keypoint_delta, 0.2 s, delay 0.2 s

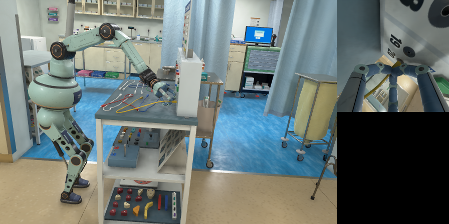R 51 406 1350, 63 39 -67, 34 -92 -21, 1, tips 0 -10 134, 4 3 129, -9 6 134. Base. Camera 1336, 2 33 94, 100 -7 0

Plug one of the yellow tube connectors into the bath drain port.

R506502498512491504508498507t500511493i493496495m514490488 B500500500
